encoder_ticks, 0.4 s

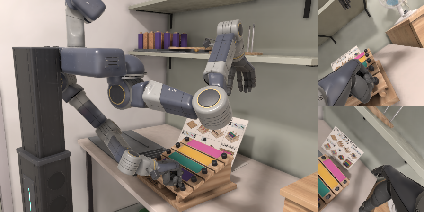R joints 82 91 -45 93 86 -98 9, 426 -423 455, 0 0 -100, 100 0 0, 96, tips 15 -12 123, 21 106 124, 4 106 125, -13 107 122, -28 104 102. L joints -57 43 -68 62 -26 -90 102, 260 -299 93, 45 -21 -87, -84 23 -49, 0, tips 21 -44 80, 17 -46 124, 6 -43 74, -10 -40 66, -23 -39 60. Torso joints 621. Base. Camera -504 -848 604, 74 64 -21, 66 -75 2
2976,3080,1531,3104,3026,932,2156,96,15,-12,123,21,106,124,4,106,125,-13,107,122,-28,104,102,1404,2537,1271,2756,1749,1023,3205,0,21,-44,80,17,-46,124,6,-43,74,-10,-40,66,-23,-39,60,621,0,0,2048

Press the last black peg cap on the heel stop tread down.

2974,3082,1530,3096,3026,932,2151,96,15,-12,123,21,106,124,4,106,125,-13,107,122,-28,104,102,1397,2532,1272,2727,1759,1043,3215,0,21,-44,80,16,-51,125,6,-43,75,-10,-40,66,-23,-39,59,619,0,0,2048
